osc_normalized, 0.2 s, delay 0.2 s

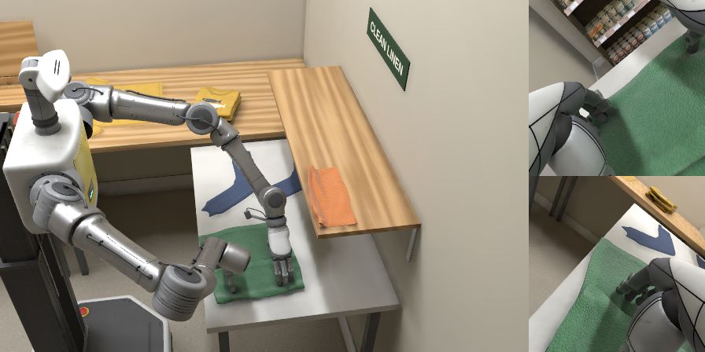R 508 -123 779, 0 7 -100, 0 100 7, 104, tips 7 -24 128, 25 113 135, 7 113 135, -11 114 131. L 670 -128 780, 7 3 -100, -4 100 3, 104, tips 10 5 132, 24 -116 131, 6 -114 132, -11 -102 132. Base. Camera 444 -1324 2194, 11 76 -64, 99 -15 0

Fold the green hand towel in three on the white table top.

[0.002, 0.015, 0.005, 0.000, 0.000, 0.000, -0.90, 0.002, 0.033, 0.013, 0.000, 0.000, 0.000, 0.000, 0.000, 0.000, 0.000, 0.000, 0.000, 0.000, 0.016, -0.003, 0.000, 0.000, 0.000, -1.00, 0.000, 0.000, 0.000, 0.001, 0.022, 0.010, -0.002, 0.007, 0.008, 0.000, -0.010, 0.000, 0.000, 0.000, 0.000]
